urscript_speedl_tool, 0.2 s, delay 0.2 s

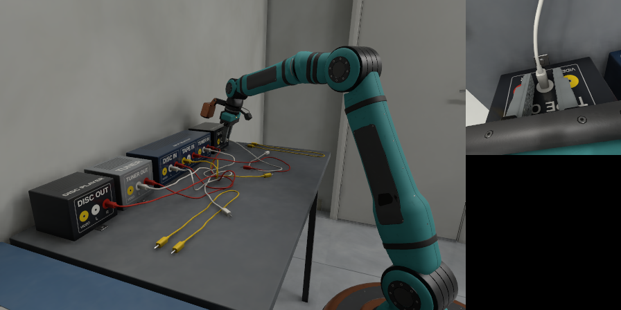R -31 340 1358, -23 97 10, -37 0 -93, 28. Camera 1198, 0 29 96, 100 -1 0

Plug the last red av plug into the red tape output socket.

speedl(in_tool([0.018, 0.010, -0.087, 0.00, 0.00, 0.00]), a=5)
rq_move(191)
